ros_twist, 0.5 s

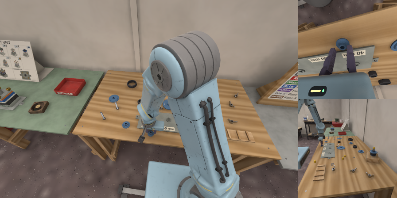R 324 234 31, -1 0 -100, 2 100 0, 29. Base. Camera 18 194 653, 65 8 -76, 12 -99 0

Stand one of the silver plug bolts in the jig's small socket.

twist: {linear: {x: 0.001, y: -0.007, z: -0.017}, angular: {x: 0.00, y: 0.00, z: 0.00}}
gripper: {position: 0.029}
cmd_vel: {linear: {x: 0.000, y: 0.000}, angular: {z: 0.000}}
